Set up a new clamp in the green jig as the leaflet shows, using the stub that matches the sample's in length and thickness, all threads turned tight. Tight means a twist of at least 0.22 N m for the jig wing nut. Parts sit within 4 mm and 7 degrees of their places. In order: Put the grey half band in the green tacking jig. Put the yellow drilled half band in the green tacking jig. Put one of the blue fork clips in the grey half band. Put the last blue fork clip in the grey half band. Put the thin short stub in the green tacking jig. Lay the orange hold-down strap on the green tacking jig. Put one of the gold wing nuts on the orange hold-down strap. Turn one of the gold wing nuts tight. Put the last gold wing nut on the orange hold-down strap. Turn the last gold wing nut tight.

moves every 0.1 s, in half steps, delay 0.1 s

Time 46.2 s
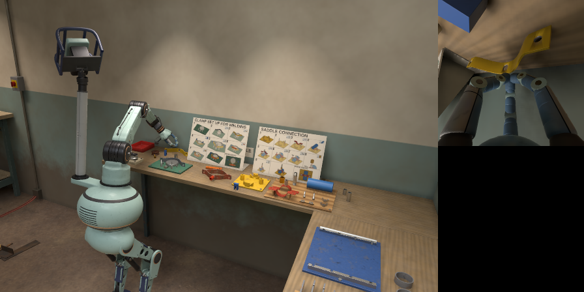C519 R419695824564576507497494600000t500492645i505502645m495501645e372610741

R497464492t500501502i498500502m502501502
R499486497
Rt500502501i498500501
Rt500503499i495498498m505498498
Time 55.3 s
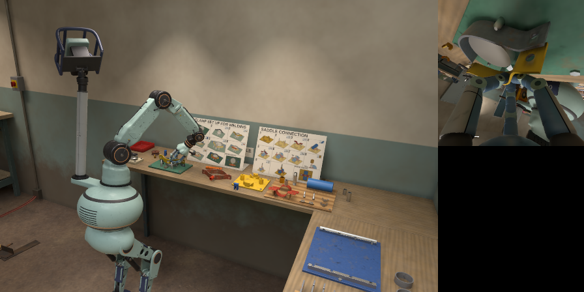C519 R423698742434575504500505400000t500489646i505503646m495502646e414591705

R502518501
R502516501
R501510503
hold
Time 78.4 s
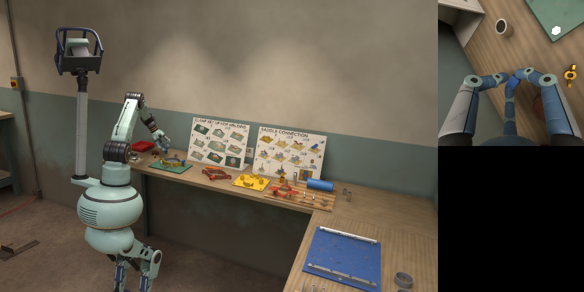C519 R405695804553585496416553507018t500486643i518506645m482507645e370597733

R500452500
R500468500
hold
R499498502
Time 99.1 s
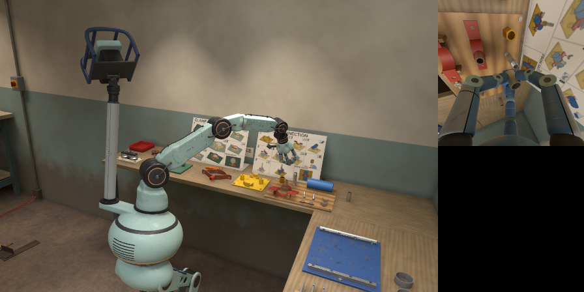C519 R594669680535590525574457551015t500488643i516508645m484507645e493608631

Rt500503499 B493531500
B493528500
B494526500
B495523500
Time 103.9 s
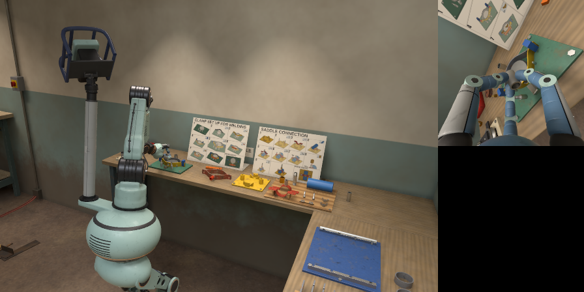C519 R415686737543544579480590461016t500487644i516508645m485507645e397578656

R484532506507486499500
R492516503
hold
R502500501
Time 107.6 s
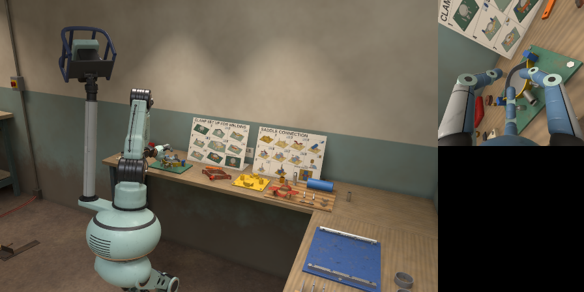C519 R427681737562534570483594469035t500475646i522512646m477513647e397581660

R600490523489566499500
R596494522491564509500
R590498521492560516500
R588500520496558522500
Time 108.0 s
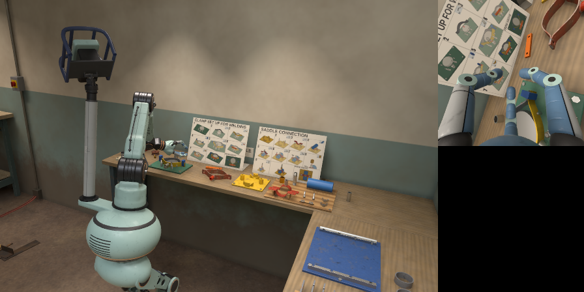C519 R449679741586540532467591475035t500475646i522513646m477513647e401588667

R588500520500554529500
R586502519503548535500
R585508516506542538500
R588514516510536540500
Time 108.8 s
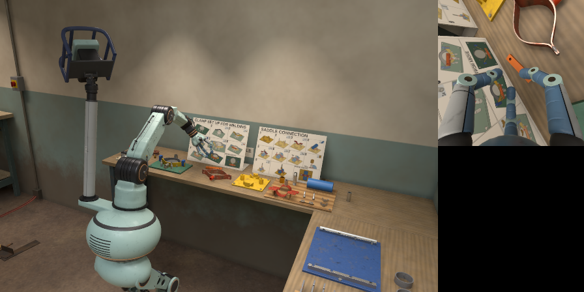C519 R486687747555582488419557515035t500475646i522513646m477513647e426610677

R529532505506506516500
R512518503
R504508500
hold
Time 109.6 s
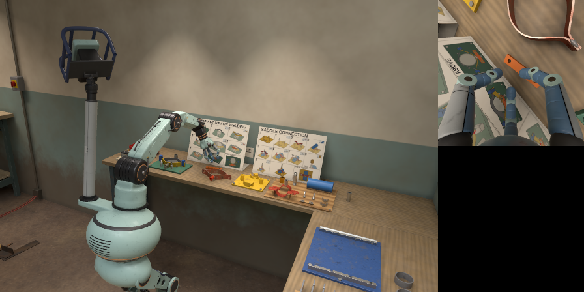C519 R492696747546588489414547520038t500473647i523513646m477514647e430615678

R505542494
R504530497
R503522499
hold
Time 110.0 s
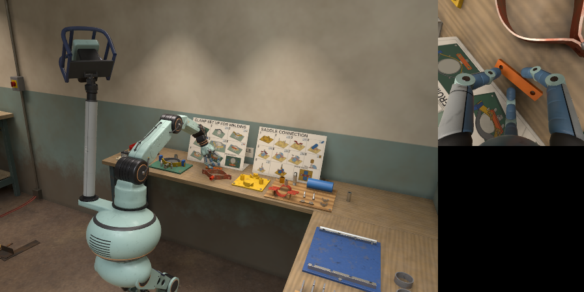C519 R493705746545589489414546520041t500472647i525514646m476514647e432618679

R502504501
R500502500
hold
Rt500505500i496498500m505498500
R500504500
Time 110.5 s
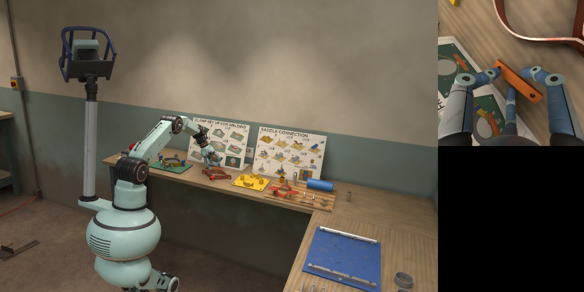C519 R493705746545589490414546520039t500473647i524514646m476513647e432618679

R500508500t500505500
Rt500501500i499500500m501500500
Rt500504499i495498499m505498498
Rt500507497i491496497m510495496
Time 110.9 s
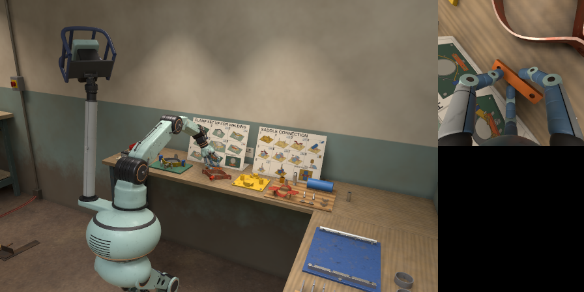C519 R493706746545589490414546520029t500477646i521511646m481510646e432618679

Rt500508497i490495496m511495496
Rt500498501i501502502m498502502
Ri502503502m496504502
Ri502504502
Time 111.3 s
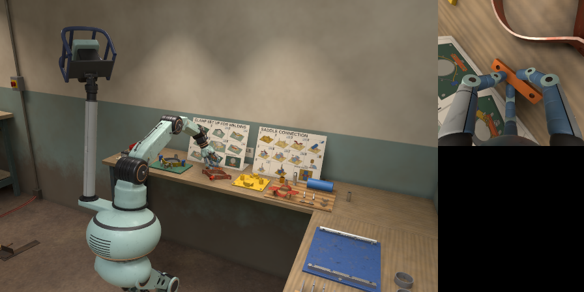C519 R493706746545589490414547520024t500480646i519509646m482509646e432618679

Rt500503501m499502501
Ri502502501
Rt500505500
Rt500501499i497499499m503499499
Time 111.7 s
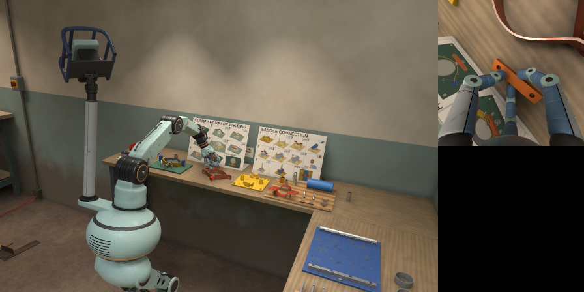C519 R493706746545589490414547520023t500483647i519509646m482509646e432618679

Rt500503497i492497497m507497497
Rt500505496i489495495m510495495
R500502500i490496496
Rt500503499
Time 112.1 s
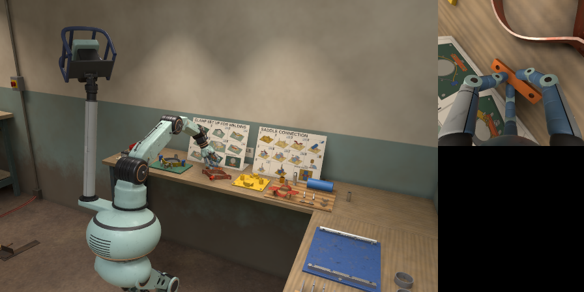C519 R493707746545589489414546520017t500487643i517507645m483507645e432619679

Rt500501500
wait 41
R500496500
R500488500
R500476500
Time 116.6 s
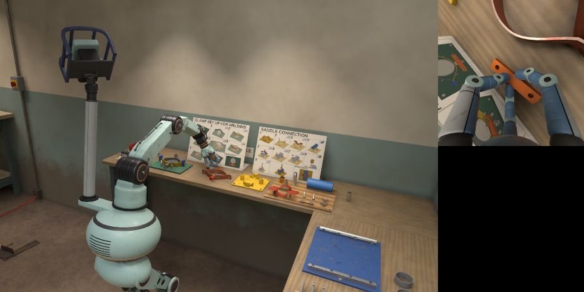C519 R493706746545589489414546520016t500488643i517507645m483507645e432618679

R500464500
R498454499
R498448499
R500458500
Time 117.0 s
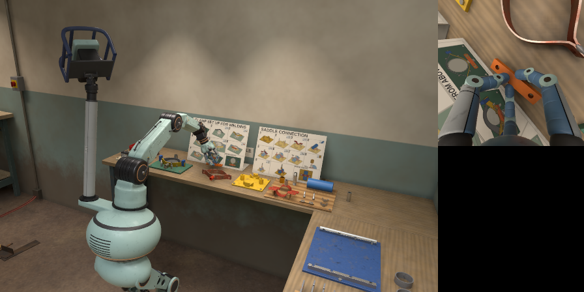C519 R493697746545589490414547520016t500488643i517507645m483507645e431614677

R500480500
hold
hold
hold
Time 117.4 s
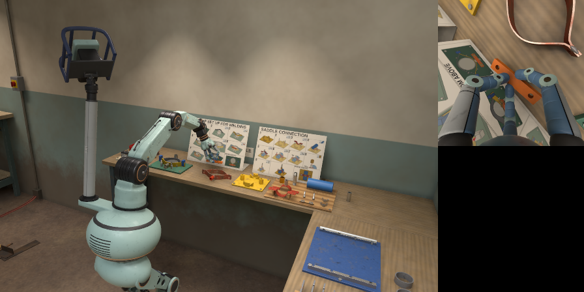C519 R493694746545589489414546520016t500488643i517507645m483507645e431613677

hold
hold
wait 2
R479476499
R453454497500502500500
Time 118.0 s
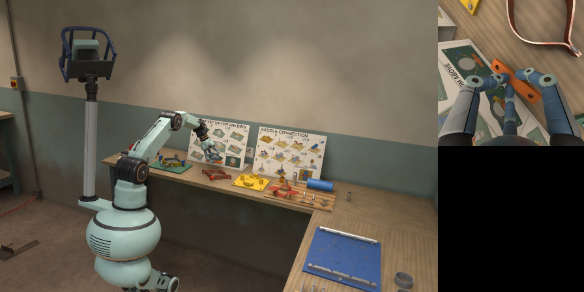C519 R491692745545589489414546520016t500488643i517507645m483506645e430611676

R423446494499506497500
R401452493498508499500
R390464494498508499500
R386478492498508499500
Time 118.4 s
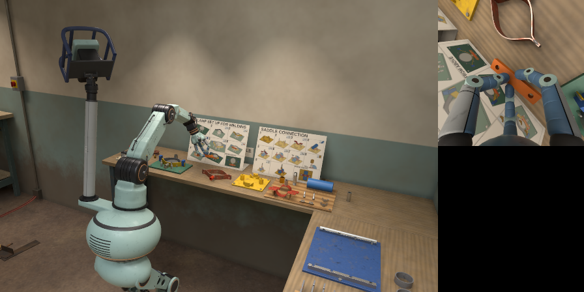C519 R471683744546588487416548524016t500488643i517507645m483506645e419600673

R382486492498510499500
R379492493499510502500
R382500492499510502500
R383506490497510501500
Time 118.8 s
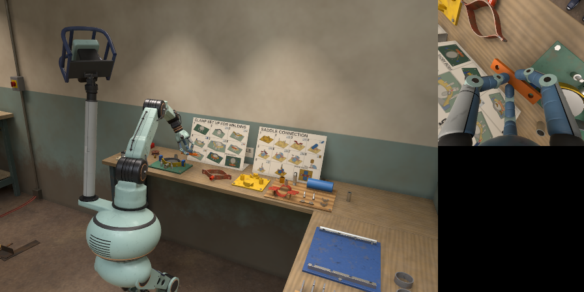C519 R446681742545588484418548530016t500488643i517507645m483506645e408595672

R382512492497510501500
R388518493498510499500
R408526493498508499500
R429530495499506502500
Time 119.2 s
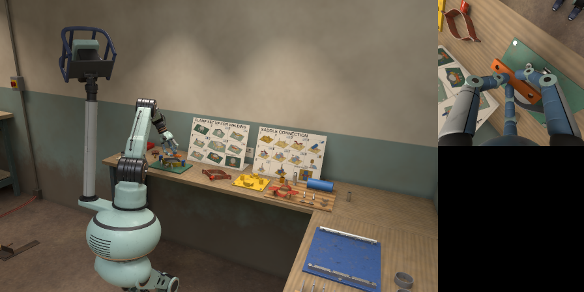C519 R422685741545587480420549535016t500488643i517507645m483506645e398596674

R453528497499504502500
R472522498
R487510498
hold
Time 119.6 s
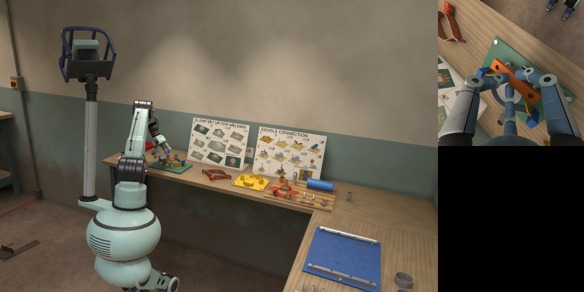C519 R415690740544587479421549536016t500488643i517507645m483506645e395598675

R500500500
hold
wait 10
R502506501502500501500
R504512500503500504500
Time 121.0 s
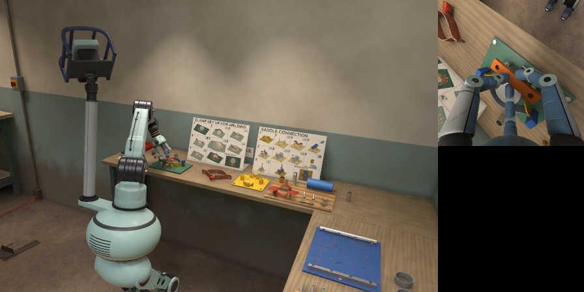C519 R415690740544587479421549536016t500488643i517507645m483506645e395598675

R503514499503500504500
R501512498
R500508500
hold
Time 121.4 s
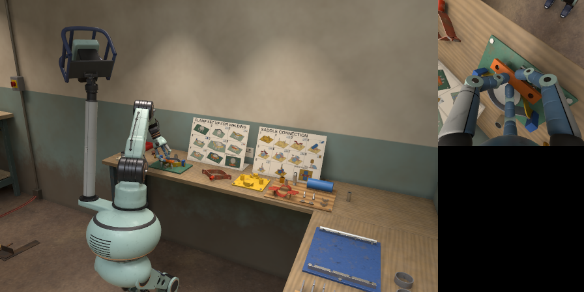C519 R415693740543588480420547537016t500488643i517507645m483506645e396599676

hold
hold
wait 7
R500504500
R500510500
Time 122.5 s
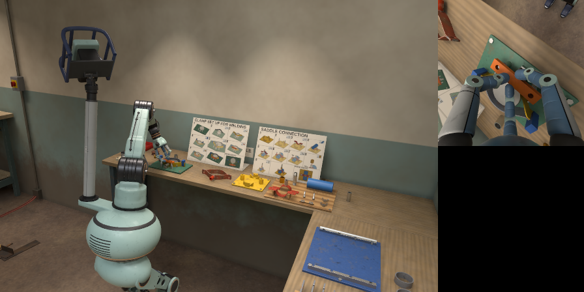C519 R415693740543588480420547537016t500488643i517507645m483506645e396599676

R500514500
R500512500
R500506500
hold
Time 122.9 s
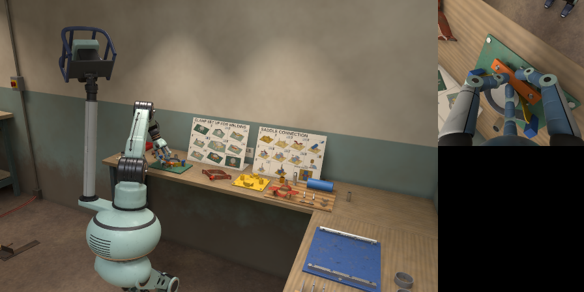C519 R415696740543588480420547537016t500488643i517507645m483506645e396600677

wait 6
R500500500
hold
hold
hold
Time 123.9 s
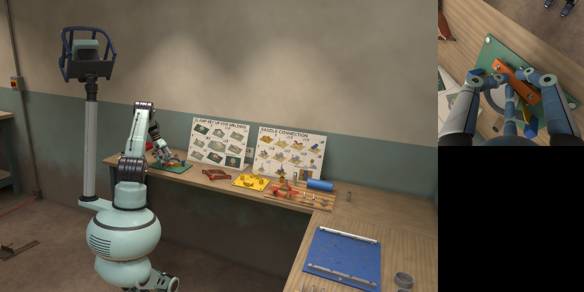C519 R415696740543588480420547537016t500488643i517507645m483506645e396600677

hold
Rt500498501i493499498m507499498
Rt500493503i499502500m502502500
Rt500488503i503505501m496505501
Rt500489502i505505501m495505501
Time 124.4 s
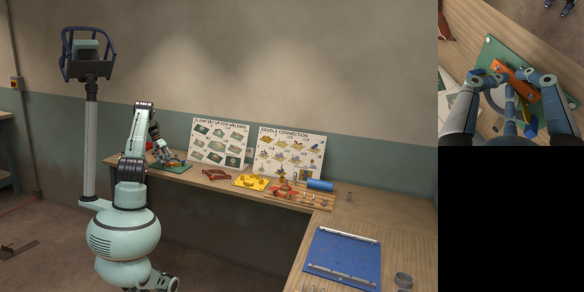C519 R415696740543588480420547537020t500484645i518508646m483508646e396600677

Rt500493501i504504501m495504501
Rm496503501
R500492500m497503501
R500482500m497504501
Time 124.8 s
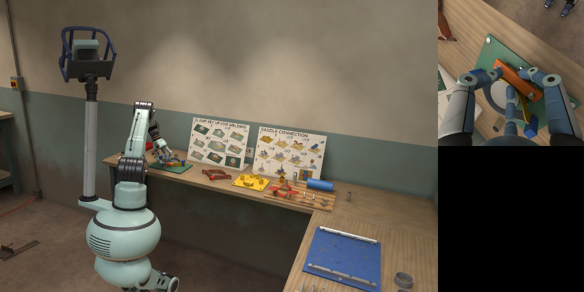C519 R415696740543588480420547537033t500475646i522513647m480511646e396599676

R500464500m499502501
R500448500m500500501
R500436500m501499500
R500430500
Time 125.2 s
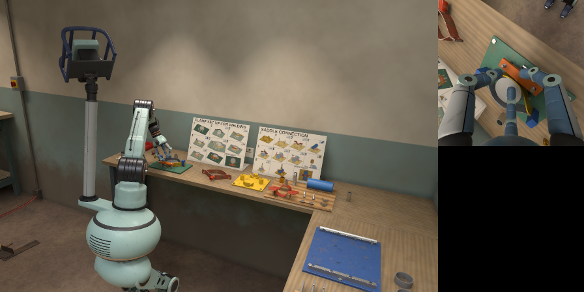C519 R415686740543588481420547537035t500475646i522513647m478514647e396595673

R500450500
R500480500
hold
hold
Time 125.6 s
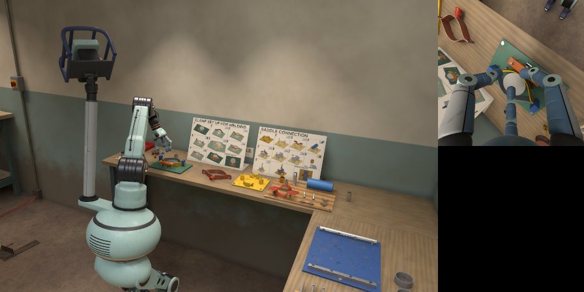C519 R415678740543588481420547537034t500475646i522513647m478513647e396593671

R500500500
B501501500
B502505500
B505511500
B507516500
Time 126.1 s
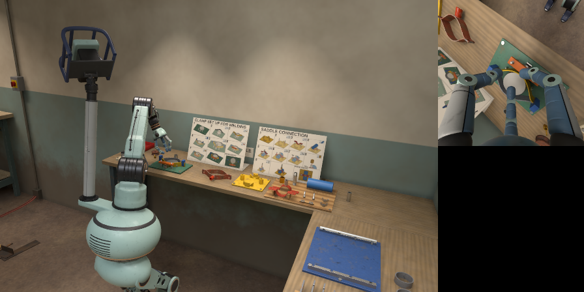C519 R414678741542588481420547537034t500475646i522513647m478513647e394593673

B509520500
B510524500
B512528500
B514531500
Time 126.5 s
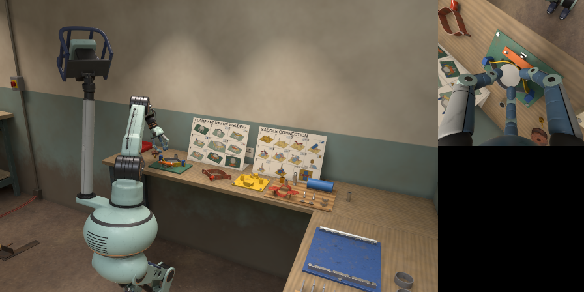C519 R408678749542588481420547537034t500475646i522513647m478513647e387593682

B515533500
B515534500
B516535501
B517537501
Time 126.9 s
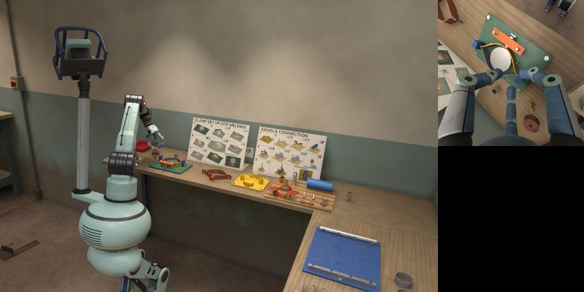C519 R397678761543588480420547537034t500475646i522513647m478513647e376593694

B516537500
B515535500
B515534500
B514531500
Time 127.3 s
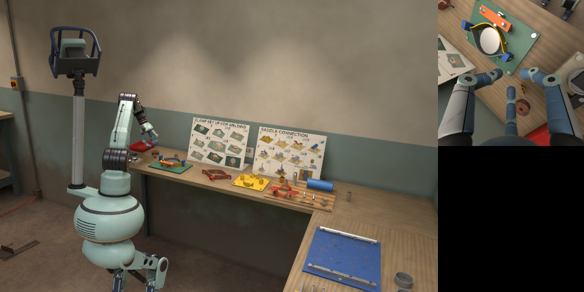C519 R385678775543588480420547537034t500475646i522513647m478513647e365593707

B513529500
B511525500
B510522500
B508517500
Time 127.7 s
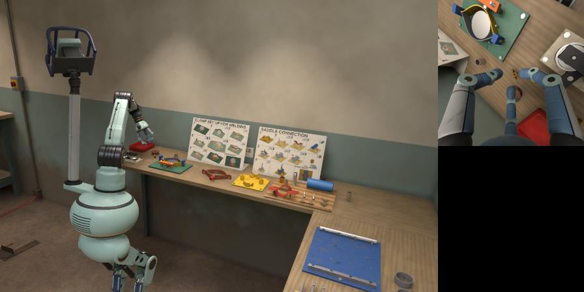C519 R376678785543588480420547537034t500475646i522513647m478513647e357593717

B506513500
B503508500
hold
hold
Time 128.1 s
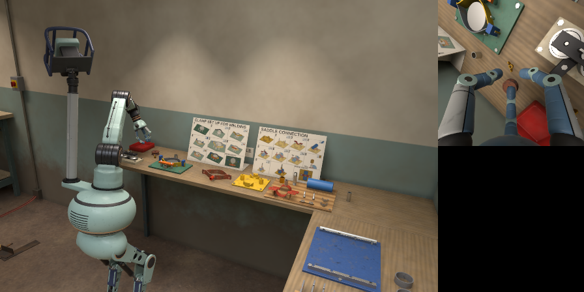C519 R373678789543588480420547537034t500475646i522513647m478513647e354593720

hold
hold
hold
hold
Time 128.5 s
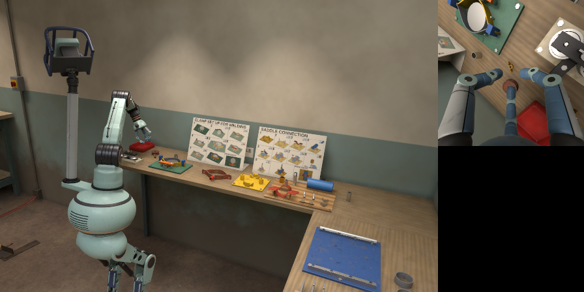C519 R373678789543588480420547537034t500475646i522513647m478513647e354593720

hold
R478486514505494509500t500498500i502501500m498501500
R450474529509488518500
R428476543513480524500
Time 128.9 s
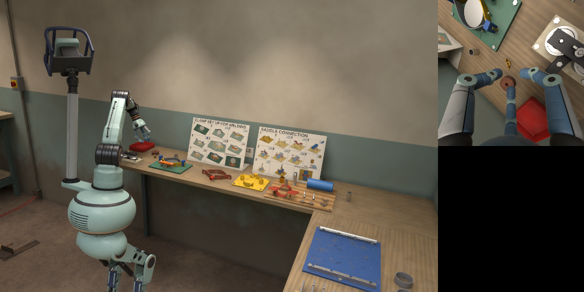C519 R368675792538591485415540535037t500474646i523513647m477514647e353592719

R412486553514474531500m499500500
R408496558512474535500
R406508557512472535500
R411530555509474531500
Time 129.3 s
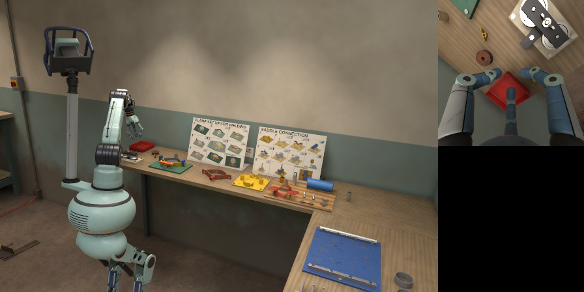C519 R347674805516599500403516519038t500473646i524514647m476514647e350595721

R424554548505478527500
R442570537501484521500
R465574523498490513500
R481562513497494507500
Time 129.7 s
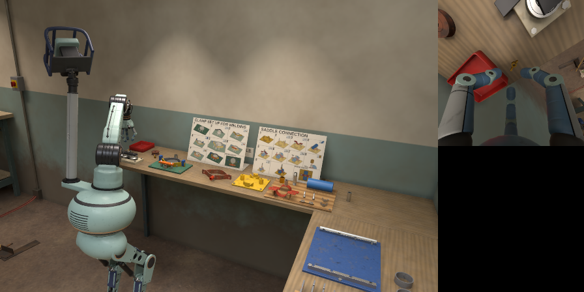C519 R334688813502600501400502507038t500473646i524514647m476514647e347606729

R490542506
R496522503499498502500
hold
hold
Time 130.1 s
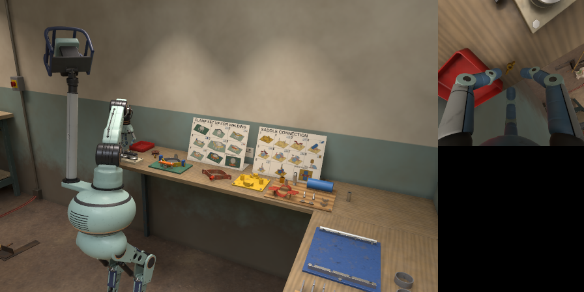C519 R333694814500600500400500505038t500473646i524514647m476514647e346610731

hold
R501526503500506500500
R501550503500512500500
R501552503
R501540503500504500500
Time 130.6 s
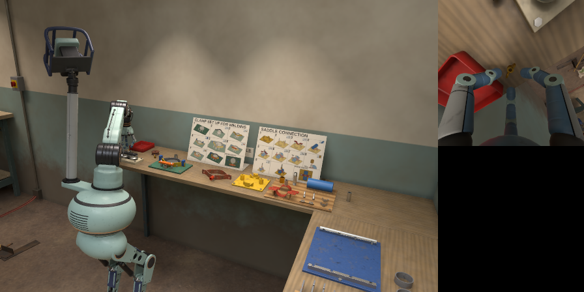C519 R333700814500600500400500510038t500473646i524514647m476514647e346613732

R500528500
R500522500
R500512500
hold
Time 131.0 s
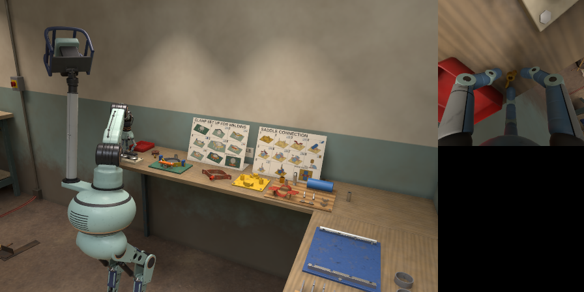C519 R333706814500600500401500511038t500473646i524514647m476514647e346616733

hold
hold
R500502500t500504500i496497500m505497500
R500504500
Rt500504500i496497500
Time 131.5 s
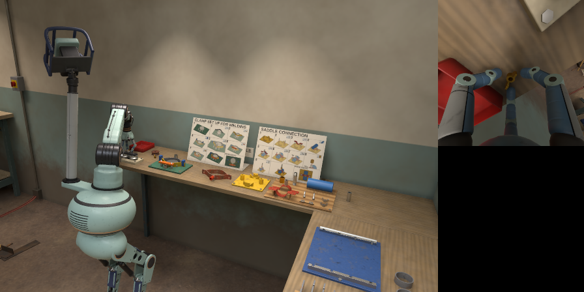C519 R333707814500600500401500511034t500475646i522513647m478512647e346616734

Rt500502499i496498498m504498498
Rt500506498i492496497m508496497
Rt500501500i498499499m503499499
Rt500502501i499499501m502499501
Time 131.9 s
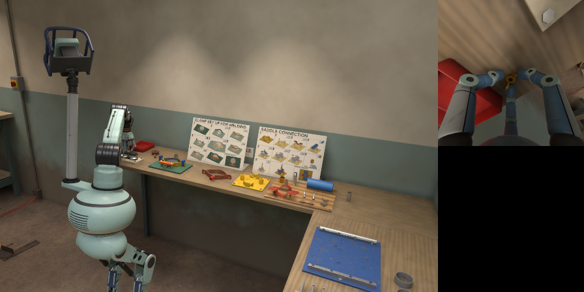C519 R333707814500600500401500511021t500480645i516509645m485509645e346616734

Rt500502502i499500502m501499502
Ri498499501
Rt500505500i497498500m504498500
Rt500506500i496498500m505497500
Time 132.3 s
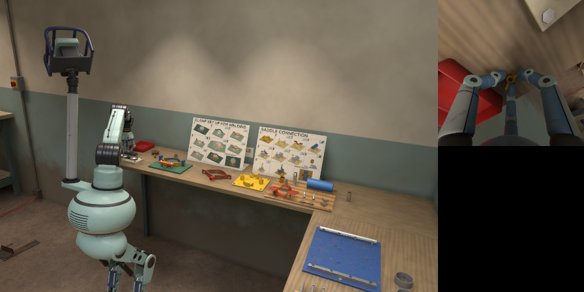C519 R333707814500600500401500511018t500482647i515509646m486508647e346616734

Rt500506500i496498500
Rt500500499i496498500m500499499
Ri495497500
Rt500504499i499498499m503498499
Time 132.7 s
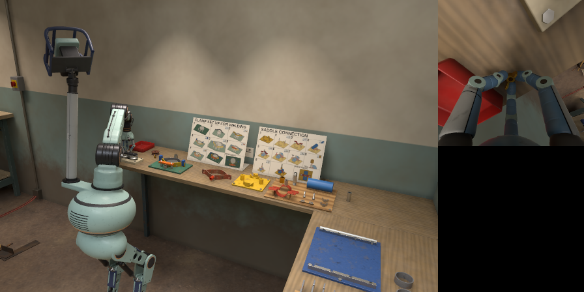C519 R333707814500600500401500511014t500484647i512508647m488508647e346616734

Rt500509497i496497497m507496497
Rt500512496i492495495m511494495
Ri490494494m511492494
Ri490493494
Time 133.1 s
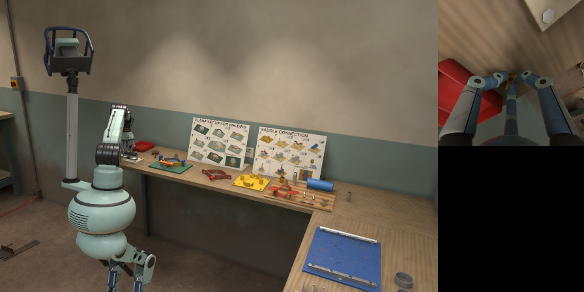C519 R333707814500600500401500511011t500486647i511508647m489508647e346616734

R500492500
R500484500
R500472500
R500460500t500510495m511492494
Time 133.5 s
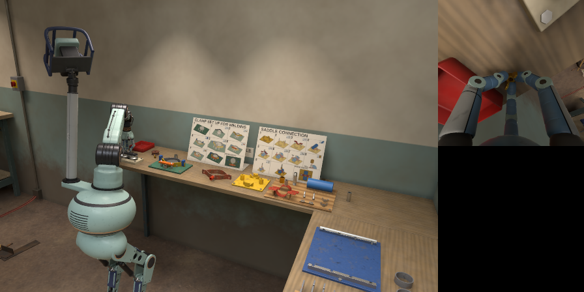C519 R333704814500600500401500511011t500486647i511508647m489507647e346614733

R500452500t500511495i490492494
R500452500
R500470500i489492494
hold
